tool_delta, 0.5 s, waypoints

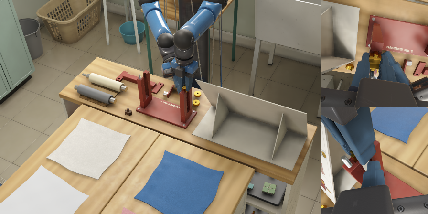R -1 1191 1353, 23 50 -84, -97 0 -26, 0. L 20 1153 1335, 0 100 -1, -86 0 51, 19. Base. Camera 1342, -5 69 73, 100 7 0

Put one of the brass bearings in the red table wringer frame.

R503496503499500501501 L500500500500499499494 B500500500
